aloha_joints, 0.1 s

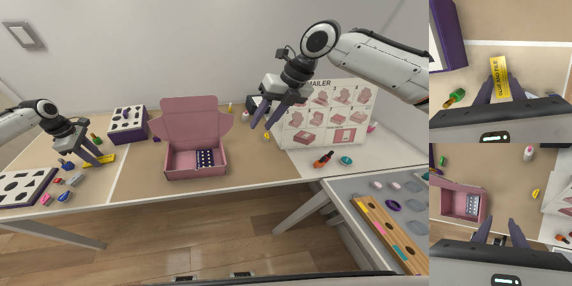R joints 91 45 -78 93 94 -89 45, 525 -185 1001, 12 21 -97, 7 -98 -20, 46. L joints 72 52 -78 52 88 -81 -78, 547 479 817, 2 -9 -100, -97 -25 0, 40. Torso joints 352. Base. Head -3 47. Camera 150 -4 1321, 68 -4 -73, -5 -100 0
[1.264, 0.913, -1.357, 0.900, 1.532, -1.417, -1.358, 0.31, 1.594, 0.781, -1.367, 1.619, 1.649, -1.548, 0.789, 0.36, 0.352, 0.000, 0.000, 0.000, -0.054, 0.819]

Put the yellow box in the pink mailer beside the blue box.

[1.315, 0.937, -1.342, 0.943, 1.524, -1.483, -1.335, 0.23, 1.594, 0.781, -1.366, 1.619, 1.649, -1.548, 0.789, 0.36, 0.352, 0.000, 0.000, 0.000, -0.052, 0.820]
